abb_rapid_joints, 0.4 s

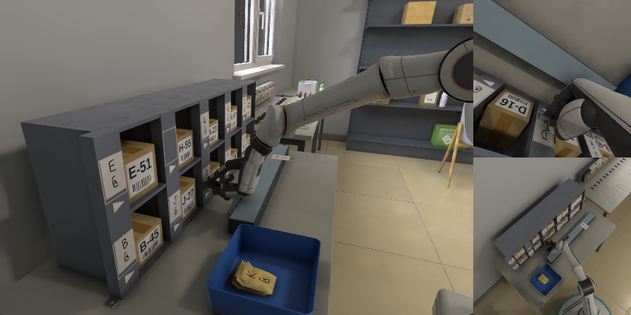R joints 12 25 93 20 43 128, 805 -79 90, 92 20 -33, -35 8 -93, 0, tips 21 56 176, 34 75 178, 9 75 178, -14 57 91, -30 56 83. Torso joints 328. Base. Camera 326 580 485, 48 -80 -36, -85 -52 1
MoveAbsJ [12.4,24.6,93.0,20.1,43.4,128.3], vmax, fine, tool0;
g_MoveTo 0.0;
Set_thumb [21.2,56.0,176.2];
Set_index [33.7,74.6,178.3];
Set_middle [9.3,75.2,177.8];
Set_ring [-14.0,57.3,91.5];
Set_little [-30.3,55.5,82.8];
Set_torso [327.8];
Set_base [0.0,0.0,0.0];

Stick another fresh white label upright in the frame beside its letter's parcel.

MoveAbsJ [12.4,24.3,93.6,21.1,42.7,127.6], vmax, fine, tool0;
Set_thumb [21.6,57.5,176.8];
Set_index [33.5,73.7,178.0];
Set_middle [9.3,74.4,177.4];
Set_ring [-14.3,57.6,91.9];
Set_little [-30.0,55.5,82.7];
